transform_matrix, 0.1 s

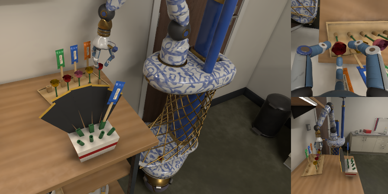R 430 -95 133, 14 4 -99, 97 -22 13, 47, tips 0 -31 146, 27 16 146, -27 16 146. Base. Camera 778 870 762, -44 -65 -62, -87 47 12
matrix: 0.213 0.967 0.138 0.430 0.975 -0.221 0.039 -0.095 0.068 0.126 -0.990 0.133; gripper: 0.047; thumb: 0.000 -0.031 0.146; index: 0.027 0.016 0.146; middle: -0.027 0.016 0.146
base: 0.000 0.000 0.000

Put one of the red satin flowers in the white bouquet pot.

matrix: 0.213 0.967 0.139 0.430 0.975 -0.220 0.039 -0.095 0.069 0.128 -0.989 0.125; gripper: 0.041; thumb: 0.000 -0.030 0.146; index: 0.026 0.016 0.146; middle: -0.026 0.016 0.146
